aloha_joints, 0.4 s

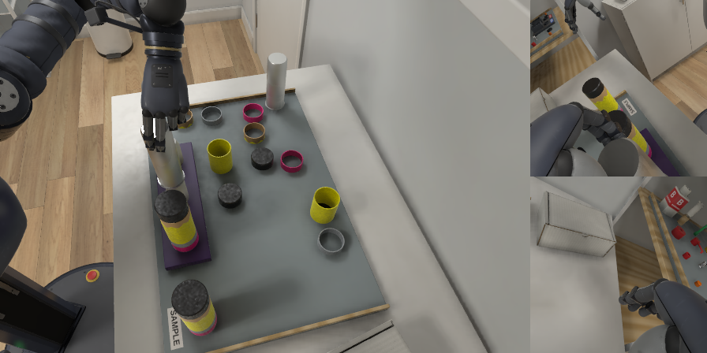R joints 90 57 -68 130 69 -95 68, 465 -197 253, 0 0 -100, 100 0 0, 96, tips 15 -12 123, 21 106 124, 4 106 125, -13 107 122, -28 104 102. L joints 42 95 -21 123 134 -80 -32, 322 295 271, -16 -6 -99, -35 94 -1, 47, tips 15 -16 124, 24 -79 125, 6 -79 125, -10 -43 56, -22 -41 51. Torso joints 624. Base. Camera 604 -95 772, -11 56 -83, 98 22 2
[0.741, 1.659, -0.373, 2.152, 2.339, -1.391, -0.565, 0.49, 0.015, -0.016, 0.124, 0.024, -0.079, 0.125, 0.006, -0.079, 0.125, -0.010, -0.043, 0.056, -0.022, -0.041, 0.051, 1.574, 0.995, -1.181, 2.264, 1.208, -1.657, 1.187, 1.00, 0.015, -0.012, 0.123, 0.021, 0.106, 0.124, 0.004, 0.106, 0.125, -0.013, 0.107, 0.122, -0.028, 0.104, 0.102, 0.624, 0.000, 0.000, 0.000]

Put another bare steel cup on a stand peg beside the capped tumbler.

[0.741, 1.724, -0.535, 2.193, 2.314, -1.260, -0.676, 0.34, 0.017, -0.031, 0.121, 0.024, -0.070, 0.125, 0.006, -0.072, 0.124, -0.010, -0.043, 0.056, -0.021, -0.042, 0.051, 1.573, 0.995, -1.181, 2.265, 1.207, -1.656, 1.187, 1.00, 0.015, -0.012, 0.123, 0.021, 0.106, 0.124, 0.004, 0.106, 0.125, -0.013, 0.107, 0.122, -0.028, 0.104, 0.102, 0.624, 0.000, 0.000, 0.000]
